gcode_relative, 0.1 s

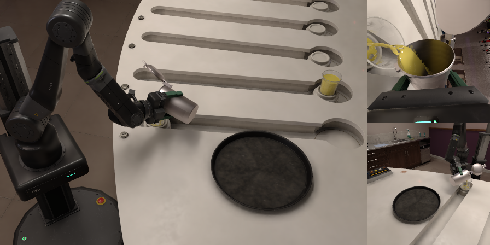R 213 484 120, -2 96 -29, 5 29 95, 86. Camera 1151 -82 1114, -60 38 -70, 54 84 0

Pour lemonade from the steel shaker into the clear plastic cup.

G91 G1 X-0.4 Y-0.2 Z0.4 A0.3 B-0.5 C0.0 S75.9
